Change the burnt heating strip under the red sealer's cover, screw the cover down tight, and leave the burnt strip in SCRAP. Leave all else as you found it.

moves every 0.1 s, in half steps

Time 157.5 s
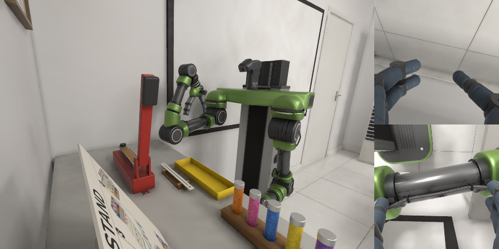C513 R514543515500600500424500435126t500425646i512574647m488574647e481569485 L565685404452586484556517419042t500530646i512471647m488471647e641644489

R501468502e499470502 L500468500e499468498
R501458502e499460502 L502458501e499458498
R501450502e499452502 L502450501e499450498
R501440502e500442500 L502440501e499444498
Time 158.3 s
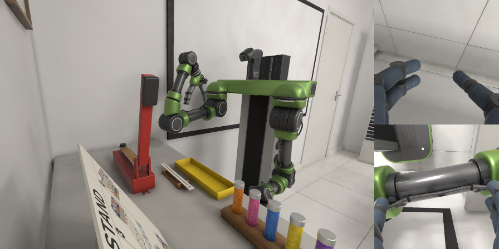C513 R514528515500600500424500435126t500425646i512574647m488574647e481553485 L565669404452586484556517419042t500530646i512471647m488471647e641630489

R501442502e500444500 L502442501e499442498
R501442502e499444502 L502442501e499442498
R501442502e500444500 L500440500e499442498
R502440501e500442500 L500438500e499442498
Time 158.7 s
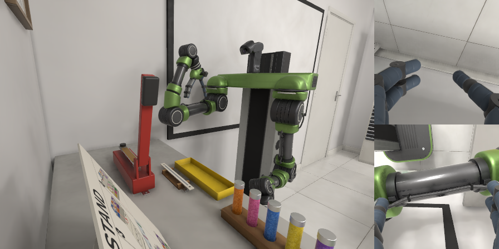C513 R514519516500600500424500435126t500425646i512574647m488574647e481544485 L565660404452586484556517419042t500530646i512471647m488471647e641621489

R502440501e500442500 L500440500e499442498
R502442501e500444500 L502442501e499442498
R501444502e499446502 L501444502e498442499
R501442502e499444502 L501440502e499442498
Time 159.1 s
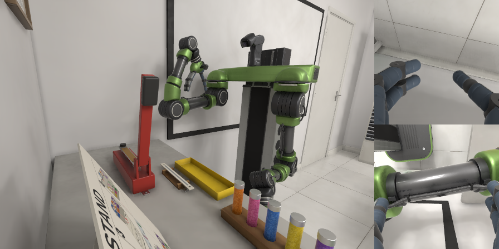C513 R514510515500600500424500435126t500425646i512574647m488574647e481535485 L565651404452586484556517419042t500530646i512471647m488471647e641612489

R501442502e499444502 L501440502e499442498
R501440502e500442500 L500440500e499442498
R502442501e500444500 L500442500e499442498
R502442501e500444500 L500442500e499442498
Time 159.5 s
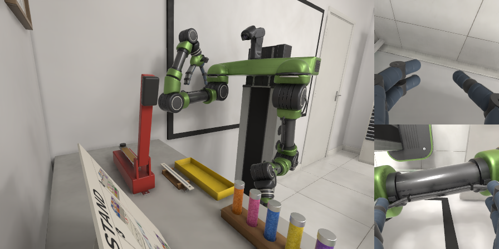C513 R514501516500600500424500435126t500425646i512574647m488574647e481526485 L565642404452586484556517419042t500530646i512471647m488471647e641604489

R502442501e500444500 L502442501e499442498
R501442502e499444502 L502442501e499442498
R501442502e499444502 L501442502e499442498
R501442502e499444502 L501442502e499442498
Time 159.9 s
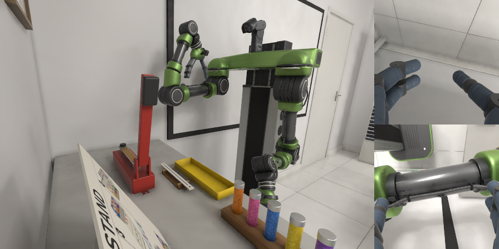C513 R514492515500600500424500435126t500425646i512574647m488574647e481518485 L565634404452586484556517419042t500530646i512471647m488471647e641595489

R501440502e500442500 L501440502e499442498
R502440501e500442500 L502440501e499442498
R502440501e500442500 L500440500e497442497
R502442501e500444500 L500442500e499442498
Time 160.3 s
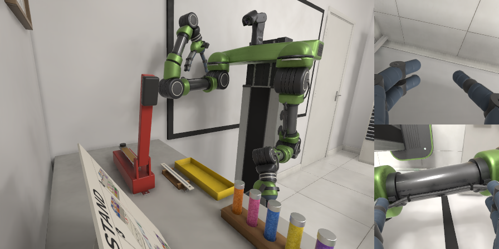C513 R514483515500600500424500435126t500425646i512574647m488574647e481509485 L565625404452586484556517419042t500530646i512471647m488471647e641586489

R501440502e500442500 L500440500e499442498
R501442502e499444502 L501442502e499442498
R501440502e499442502 L501440502e499442498
R501444502e499446502 L501442502e499442498
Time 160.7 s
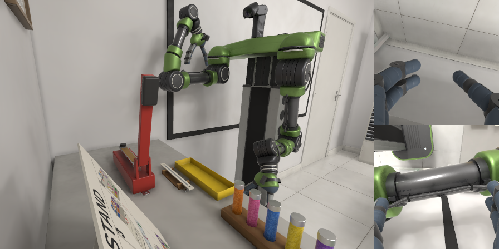C513 R514475515500600500424500435126t500425646i512574647m488574647e481500485 L565616404452586484556517419042t500530646i512471647m488471647e641577489

R501442502e500444500 L502442501e499442498
R501444502e500446500 L502442501e499442498
R501440502e500442500 L502440501e497442497
R502442501e500444500 L502440501e499442498
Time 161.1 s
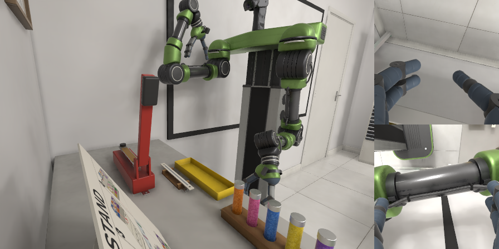C513 R514466516500600500424500435126t500425646i512574647m488574647e481492485 L565608404452586484556517419042t500530646i512471647m488471647e641568489

R502440501e500442500 L501440502e499442498
R502442501e500444500 L499442502e499442498
R501440502e500442500 L499440502e499442498
R501442502e500444500 L500442500e497442497
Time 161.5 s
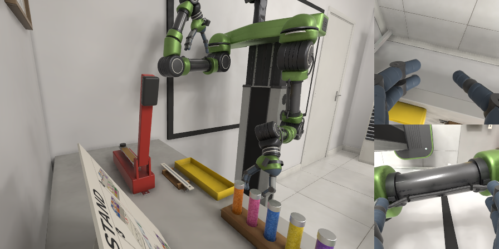C513 R514457515500600500424500435126t500425646i512574647m488574647e481483485 L565599404452586484556517419042t500530646i512471647m488471647e641560489

R503442503e500444500 L502442501e497442497
R503444503e500446500 L502444501e498442499
R503448503e502452501 L501448502e498442499
R501456502e501458502 L501456502e500446500
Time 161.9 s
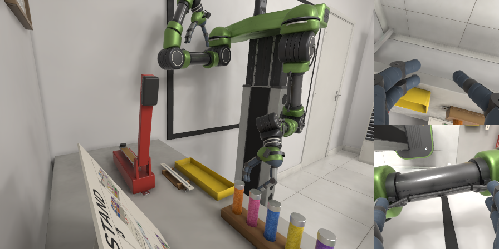C513 R514449515500600500424500435126t500425646i512574647m488574647e481474485 L565590404452586484556517419042t500530646i512471647m488471647e641551489

R501466502e501468502 L501466502e498456499
R501476502 L502476501e499470498
R502484501 L502484501e499484498
L502490501500500500500
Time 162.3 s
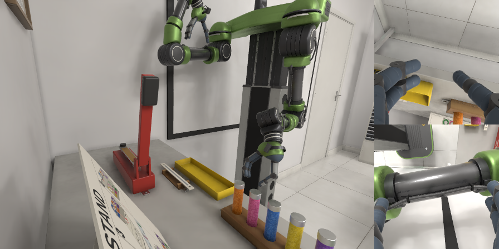C513 R514445516500600500424500435126t500425646i512574647m488574647e481470485 L565586404452586484556517419042t500530646i512471647m488471647e641545489

hold
hold
R501498502
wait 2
R501496502 L499496502
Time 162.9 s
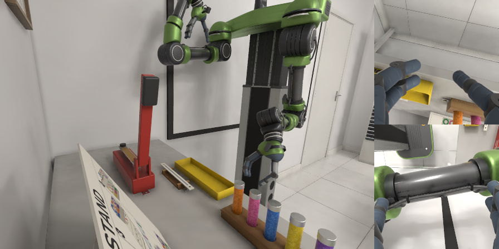C513 R514444515500600500424500435126t500425646i512574647m488574647e481470485 L565586404452586485556517419042t500530646i512471647m488471647e641545489

R501484502e500486500 L499484502e499486498
R501466502e500468500 L500466500e499468498
R503448503e500448500 L502446501e499452498
R503434503e498436499 L502434501e497444497
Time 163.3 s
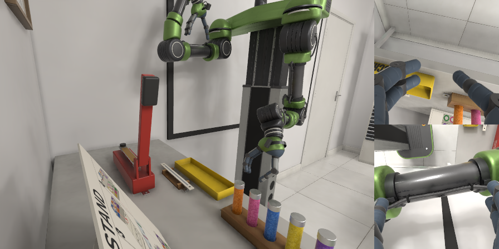C513 R514439515500600500424500435126t500425646i512574647m488574647e481466485 L565581404452586484556517419042t500530646i512471647m488471647e641542489

R503432503e498432499 L501432502e499442498
R501432502e500434500 L501434502e499442498
R502440501e500444500 L501442502e499442498
R502456501e501458502 L502454501e500444500
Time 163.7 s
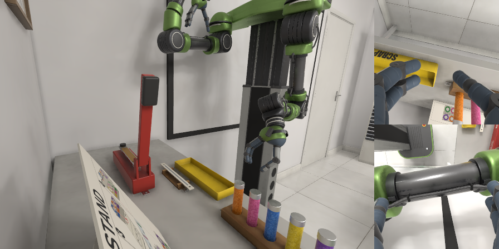C513 R514429515500600500424500435126t500425646i512574647m488574647e481456485 L565571404452586485556517419042t500530646i512471647m488471647e641533489

hold
R501488502
hold
hold
hold
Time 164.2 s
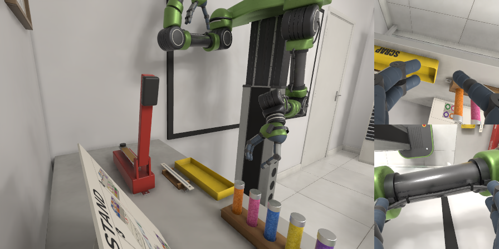C513 R513427515500600500424500435126t500425646i512574647m488574647e481453485 L565569404452586485556517419042t500530646i512471647m488471647e641528489

hold
R501502498507500490500t500506500i500494500m500494500
R498508493515498477500t500512500i500488500m500488500 L499498502500502500500
R492518485528496454500t500511500i500489500m500489500 L499498502501504498500
R486528477538496432500t500511499i500490499m500490499 L497496503499506496500
